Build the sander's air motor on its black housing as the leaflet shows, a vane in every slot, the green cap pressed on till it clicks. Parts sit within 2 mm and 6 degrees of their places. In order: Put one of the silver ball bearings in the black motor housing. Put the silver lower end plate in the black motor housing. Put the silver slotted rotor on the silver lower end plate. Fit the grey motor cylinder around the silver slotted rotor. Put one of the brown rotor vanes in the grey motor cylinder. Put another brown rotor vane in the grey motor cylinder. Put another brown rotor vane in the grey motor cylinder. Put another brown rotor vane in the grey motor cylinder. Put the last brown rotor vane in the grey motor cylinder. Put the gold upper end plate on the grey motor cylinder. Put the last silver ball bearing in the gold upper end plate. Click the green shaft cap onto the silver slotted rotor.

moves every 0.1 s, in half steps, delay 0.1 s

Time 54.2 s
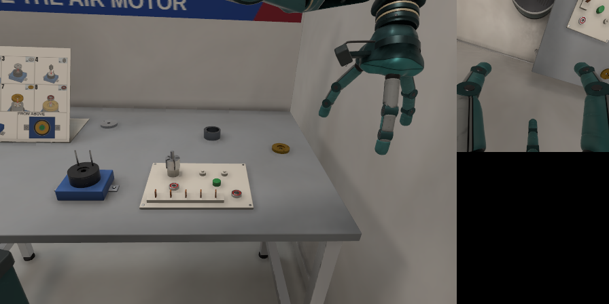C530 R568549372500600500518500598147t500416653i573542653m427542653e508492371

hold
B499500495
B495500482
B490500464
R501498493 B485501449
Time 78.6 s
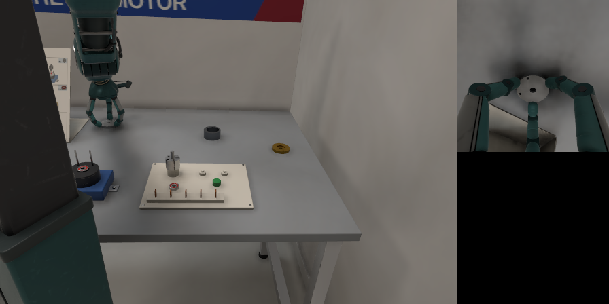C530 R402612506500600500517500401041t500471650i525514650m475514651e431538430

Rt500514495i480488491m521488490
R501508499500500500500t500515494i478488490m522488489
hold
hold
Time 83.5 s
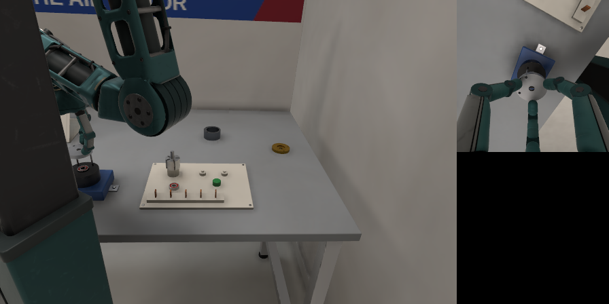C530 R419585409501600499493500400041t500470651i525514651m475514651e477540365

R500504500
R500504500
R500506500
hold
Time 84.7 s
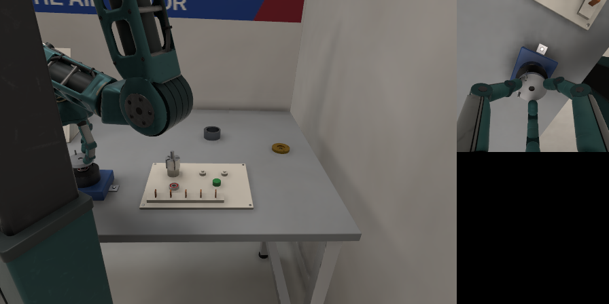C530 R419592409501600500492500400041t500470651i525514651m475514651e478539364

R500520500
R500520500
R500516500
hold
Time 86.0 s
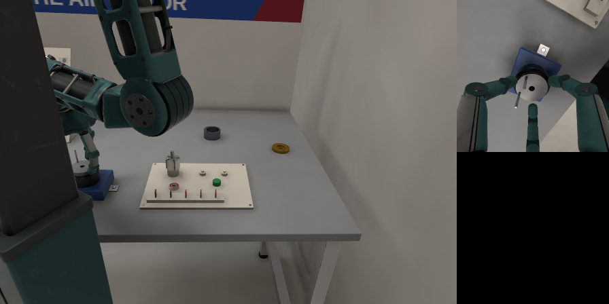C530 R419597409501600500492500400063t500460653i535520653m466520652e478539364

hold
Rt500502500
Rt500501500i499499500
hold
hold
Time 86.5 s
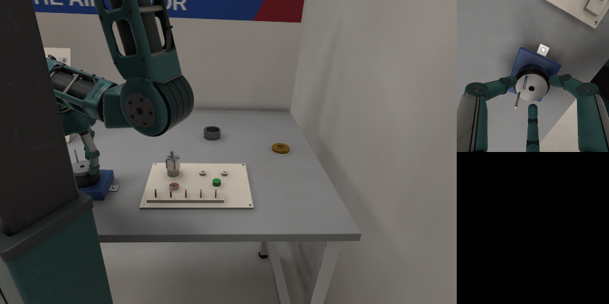C530 R419597409500600500492500400062t500461653i535520652m466520652e478539364

R500468500
R504436501500502500500t500503500i498499500m502499500
R519432506500514500500t500505500i496498500m504498500
R537448513500528500500t500505500i496498500
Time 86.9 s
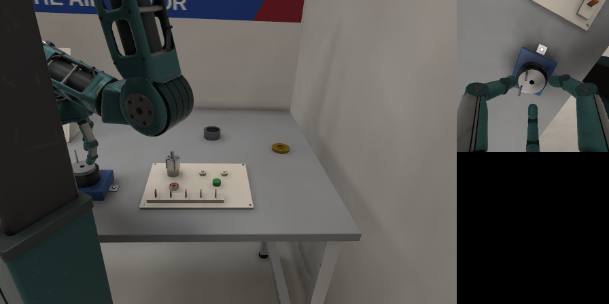C530 R421587409500600500488500401058t500463653i533519652m467519652e478539364

R563470523500540500500t500504500i496498500m504498500
R586490530499548499500t500501500i499500500m501500500
R599502534500550497500t500506498i493496498m506496498
R601506535503550497500t500501500i498499500m501499500
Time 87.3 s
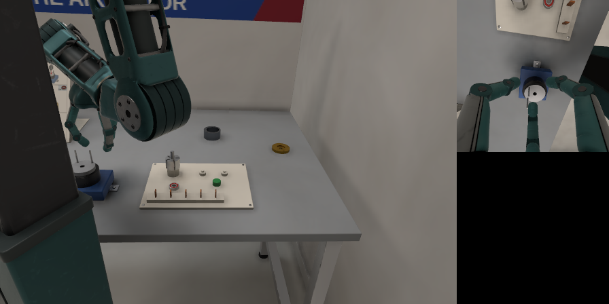C530 R435583414500600499461499408051t500467653i530517652m470517652e477538358

R598510535504548493500t500503499i496498499m503498499
R596516534502548489500t500498501i502501501m499500501
R592518536501546484500
R586520533499544486500
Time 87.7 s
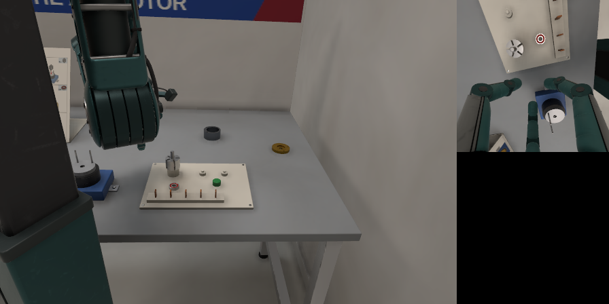C530 R458586422506600499429503430047t500468652i527516652m472516652e466538349

R573522529501538499500
R559524521505532513500
R540530512505522513500
R522536506503514506500
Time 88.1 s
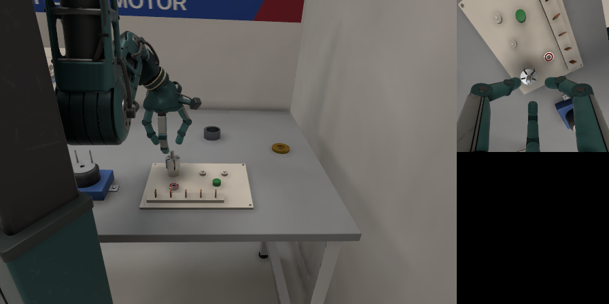C530 R470591426500600499414500449048t500468653i528516652m472516652e456540352

R507526504
hold
hold
hold
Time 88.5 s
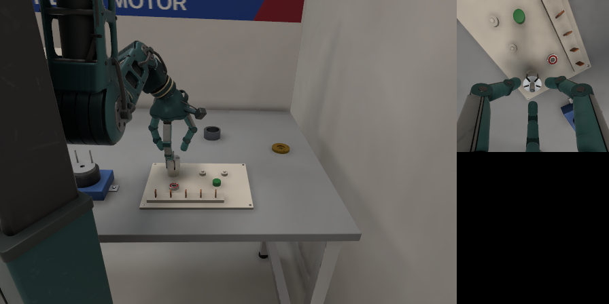C530 R471595427500600499413500451048t500468653i528516652m472516652e456540352

R500506500500502500500
R500514500501504501500
R500522500
R500526500
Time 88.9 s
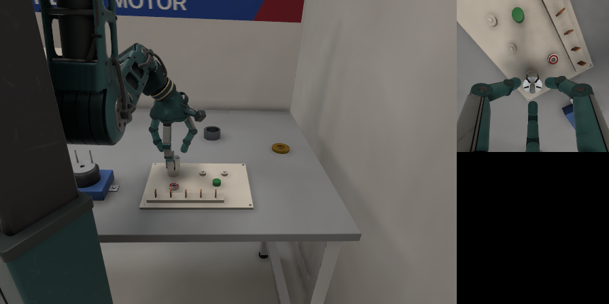C530 R471597427499600500412500452048t500468653i528516652m472516652e456540352

R500526500
R500524500
R500518500
R501510501
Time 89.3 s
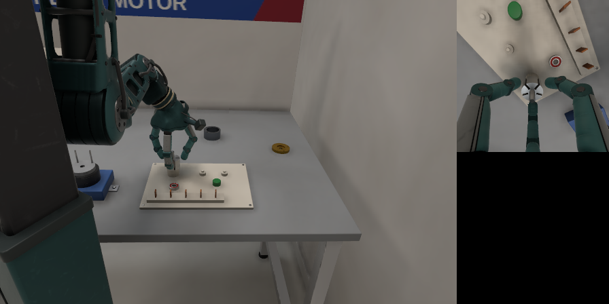C530 R471602427499600500412500452048t500468653i528516652m472516652e456540352

hold
R500502500
Rt500503500i498499500m502499500
Rt500505500i496498500m504498500
Rt500505500
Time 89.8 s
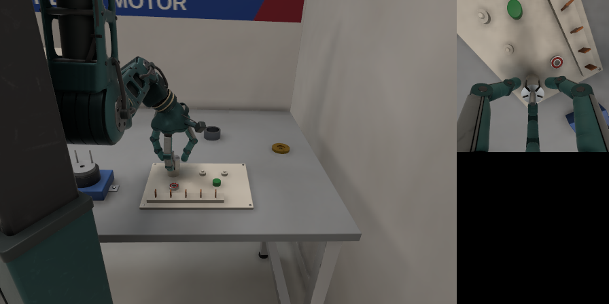C530 R471603427500600500412500452046t500469653i527516652m473516652e456540352

Rt500505500i496498500m504498500
Rt500505500i496498500m504498500
Rt500501500i496498500m504498500
Rt500499500i496498500m504498500
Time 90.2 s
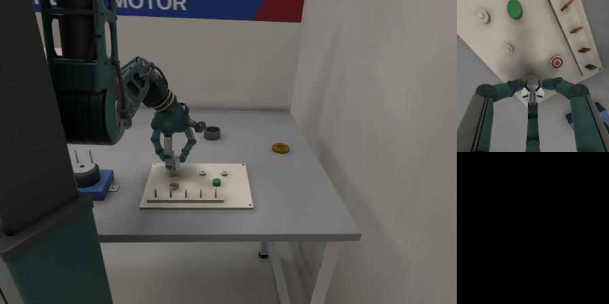C530 R471603427500600500412500452036t500474653i523513652m477514652e456540352

Rt500503499i497498499m502499499
Rt500508498i493496497m506496497
Rt500511496i489494495m510494495
Ri489494495m511494495
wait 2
R500478500
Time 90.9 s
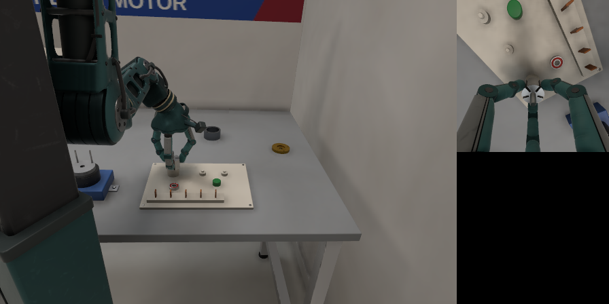C530 R471603427500600500412500452032t500476652i521512652m478513652e456540352

R499458499500498497500
R488450495498492493500
R477452493495484487500
R463458487497476486500
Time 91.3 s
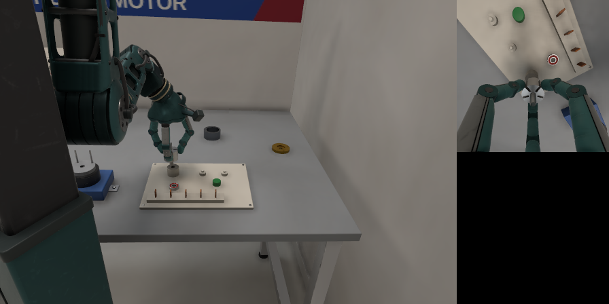C530 R469594426505600499415504447032t500476652i521512652m478513652e458540351

R451464485498474490500
R445466480499472499500
R441466479500470508500
R437466477501468514500
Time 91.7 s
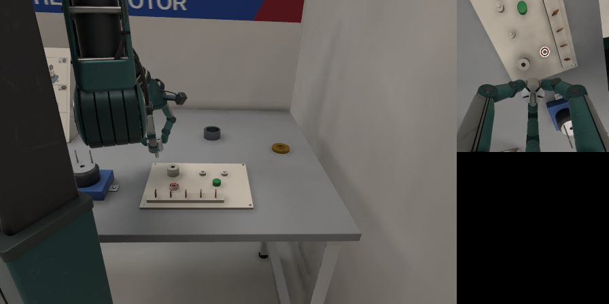C530 R460587423509600500426506433032t500476652i521512652m478513652e464539350

R432466476498468514500
R424466474498466511500i489495496m511495496
R418466474497464506500i489495496m511495496
R417470473497462503500i489495495m511495496
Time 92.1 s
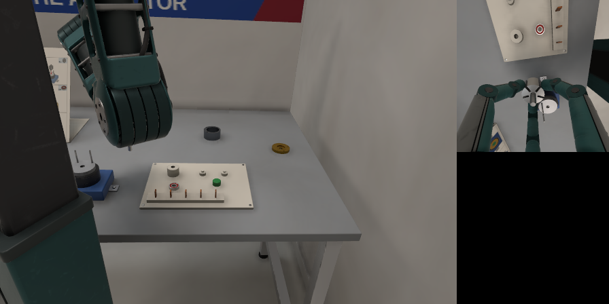C530 R442579417501600501447501415032t500476652i521512652m478513652e474538353

R417474473499462501500i489495495m511495496
R418480474499464501500i489495495m511495496
R424490474499464501500i489496495m511495495
R438516479499468501500i489496495m511495495
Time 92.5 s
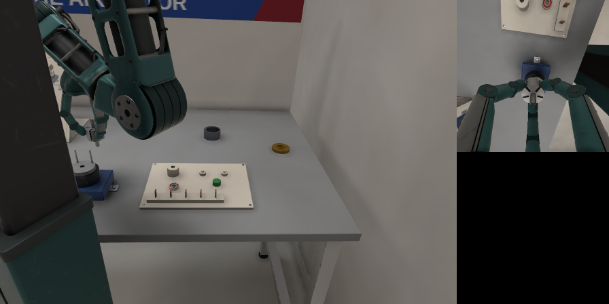C530 R428575412501600501468501405032t500476652i521512652m478513652e475540361

R456542486499474501500i489496496m511495496
R477554493i489496496m511496496
R493552496i489496496m511496496
R500532500i488496496m511496496
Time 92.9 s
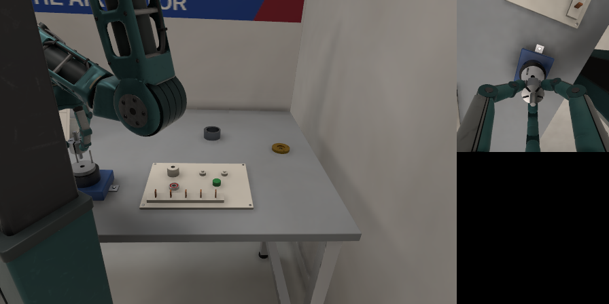C530 R419585409501600500483500401032t500476652i521512652m478513652e475540365

Ri488496496m511496496
Ri488496495m511496495
R500498500i488496495m511496495
Ri488496495m511496495
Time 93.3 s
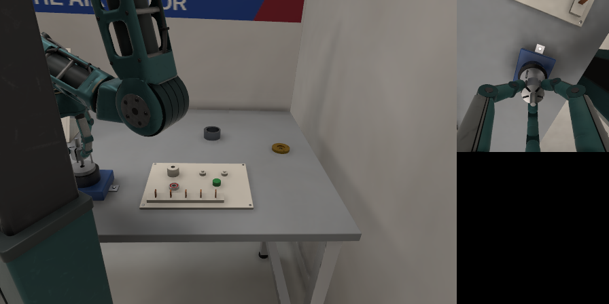C530 R420587409500600500483500402032t500476652i521512652m478513652e476540365

R500502500499498501500i488497495m511496496
R500504503i488497495m511496496
R501504501i488497495m511496496
R500502500i488497496m511496496
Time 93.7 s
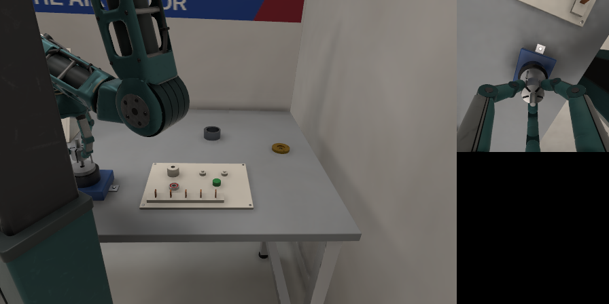C530 R420588410500600499483499401032t500476652i521512652m478513652e476540365

R499504499i488497496m511496496
R500504500i488497496m511496496
R500504500i488497495m511496496
R500504500i488497495m512496496
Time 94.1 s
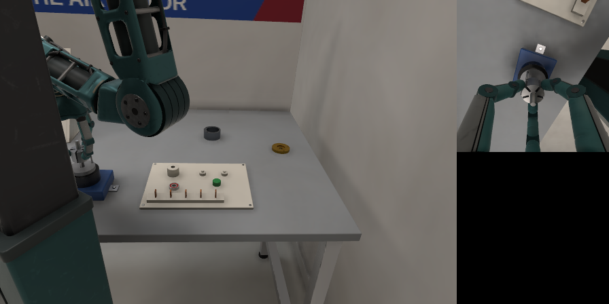C530 R420589410500600499483499401032t500476652i521512652m478513652e476540365

Ri488497495m512496496
Ri488497496m512496496
Ri488497495m512496495
Ri488497495m512496495
R500500500i488497495m512496495
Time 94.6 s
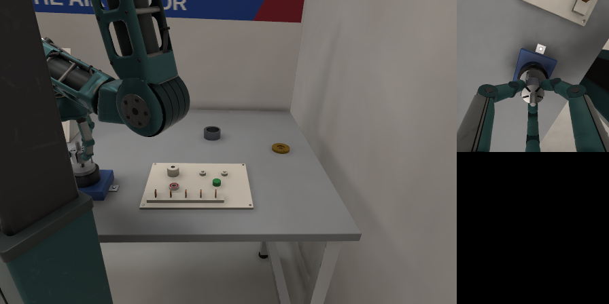C530 R420589410500600499484499401032t500476652i521512652m478513652e476540365

R500506500501500501500i488497496m512496496
R501514499i488497496m512496496
R501518499i488497496m512496496
R500516500i488497495m512496495
